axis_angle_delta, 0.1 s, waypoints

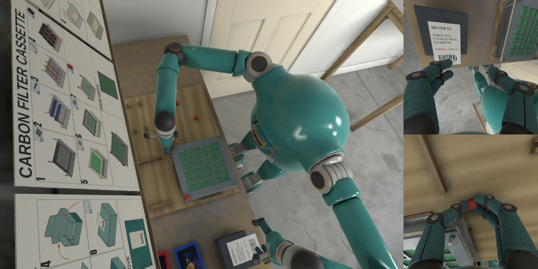R 505 -154 27, 0 0 -100, -30 -95 0, 8, tips 0 -12 146, 12 13 146, -12 12 147. L 370 306 186, 0 -33 -94, -14 -93 33, 67, tips 0 43 145, 12 -41 147, -12 -41 146. Base. Camera 630 203 1004, -27 -32 -91, -90 42 11

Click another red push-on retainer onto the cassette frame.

right position: 0.0 0.0 0.1; gripper: 0.0; thumb: 0.0 2.9 -1.8; index: 0.0 -2.3 -1.1; middle: 0.0 -2.3 -1.2
left position: 0.0 -0.1 0.0; rotation: -0.96 -0.12 0.24 0.7; gripper: 6.6; thumb: 0.0 0.0 0.0; index: 0.0 0.0 0.0; middle: 0.0 0.0 0.0
base: 0.0 0.0 0.0
